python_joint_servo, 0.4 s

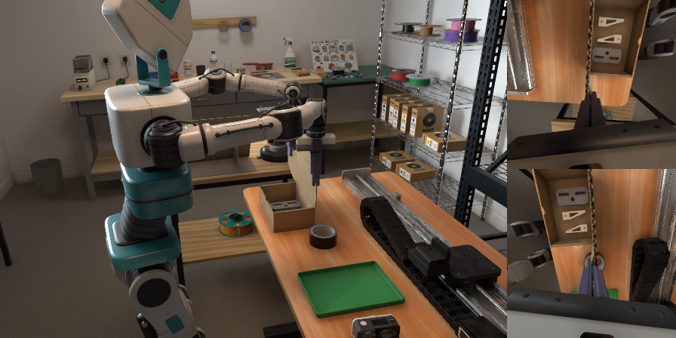R joints 94 8 -101 57 -83 87 -17, 566 -69 202, -2 -7 -100, 92 -40 1, 2. L joints 97 19 -111 49 -77 82 -60, 621 225 201, 1 7 -100, -100 -3 -1, 2. Torso joints 389. Base. Camera -121 -1246 825, 33 86 -39, 93 -38 -3
right.servo_j([1.643, 0.134, -1.767, 1.004, -1.442, 1.517, -0.304])
right.gripper.move(0.002)
left.servo_j([1.693, 0.339, -1.935, 0.864, -1.336, 1.432, -1.048])
left.gripper.move(0.002)
torso.move(0.389)
base.move(0.000, 0.000, 0.000)

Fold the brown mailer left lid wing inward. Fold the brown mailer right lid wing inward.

right.servo_j([1.650, 0.157, -1.771, 1.089, -1.435, 1.496, 0.064])
right.gripper.move(0.000)
left.servo_j([1.720, 0.392, -1.958, 0.989, -1.327, 1.408, -0.673])
left.gripper.move(0.000)
